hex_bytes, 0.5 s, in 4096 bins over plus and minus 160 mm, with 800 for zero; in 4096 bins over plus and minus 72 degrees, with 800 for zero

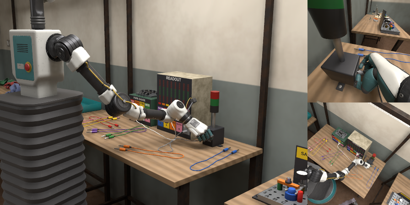R 269 550 1683, 43 84 33, 59 0 -80, 9, tips 16 31 106, 18 65 108, 7 44 69, -10 40 63, -21 39 58. Base. Camera 1435, 0 21 98, 100 0 0

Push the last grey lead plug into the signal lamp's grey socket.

7CD8067CD8017F37F8D3B8067E97EC8007F07FF7F58028708028038218008008007FE8017FE
